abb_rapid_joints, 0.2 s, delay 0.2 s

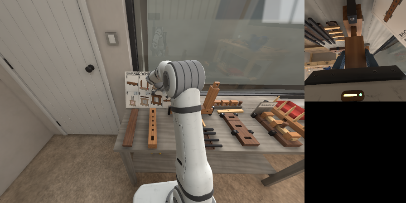R joints -8 27 93 -47 80 122, 591 -86 925, -8 -74 -66, 99 -11 0, 50. Torso joints 319. Base. Camera 10 142 1363, 78 -8 -62, -10 -100 0
MoveAbsJ [-8.3,27.2,93.2,-47.3,80.1,122.2], vmax, fine, tool0;
g_MoveTo 49.7;
Set_torso [318.6];
Set_base [0.0,0.0,0.0];

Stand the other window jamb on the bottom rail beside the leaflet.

MoveAbsJ [-8.4,27.8,94.0,-47.5,79.1,123.4], vmax, fine, tool0;
g_MoveTo 36.7;
